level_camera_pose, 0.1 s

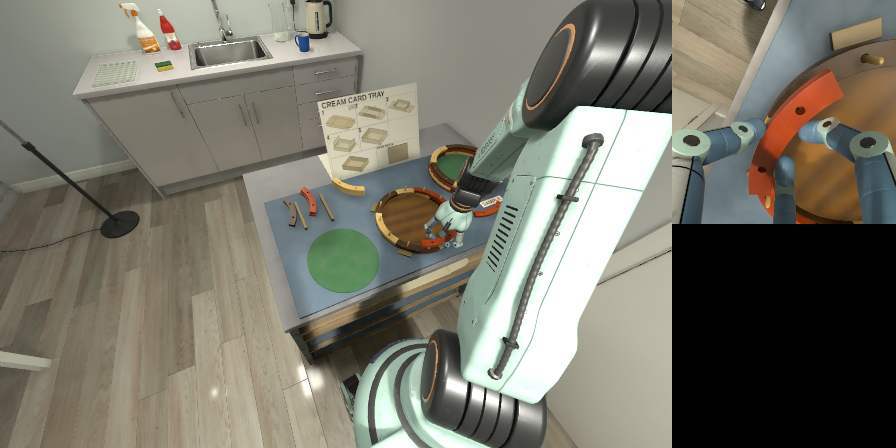R 326 626 419, 0 100 -1, -37 1 93, 31, tips 0 -26 146, 19 12 146, -20 12 146. Base. Head -22 53. Camera 696, 0 80 60, 100 0 0
R581656355500600499463501593031t500500500i500500500m500500500 B500500500 E500500

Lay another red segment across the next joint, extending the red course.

R581659355500600499463501593028t500502499i500499500m501499500
